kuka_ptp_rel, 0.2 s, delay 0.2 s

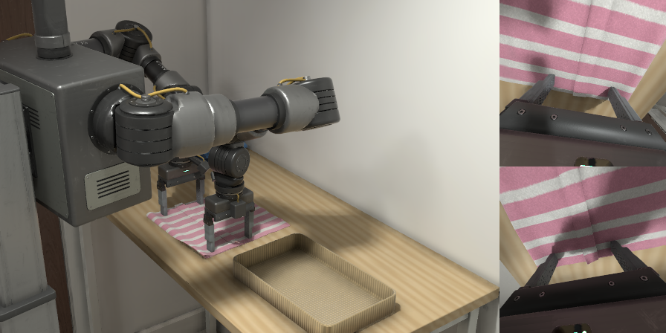R joints 87 11 -116 113 -66 -12 106, 401 -94 14, -1 0 -100, 99 -11 -1, 100. L joints 88 16 -117 110 -65 -10 86, 431 127 14, -1 0 -100, -99 11 1, 100. Torso joints 761. Base. Camera -581 -1213 867, 62 67 -41, 73 -68 0

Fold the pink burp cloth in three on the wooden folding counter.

R: PTP_REL {A1 -0.46, A2 -0.85, A3 -0.01, A4 2.45, A5 -0.74, A6 -1.38, A7 3.22}
R: GRIP(100.0)
L: PTP_REL {A1 -0.40, A2 0.09, A3 -0.09, A4 3.19, A5 -0.63, A6 -1.76, A7 2.88}
L: GRIP(100.0)
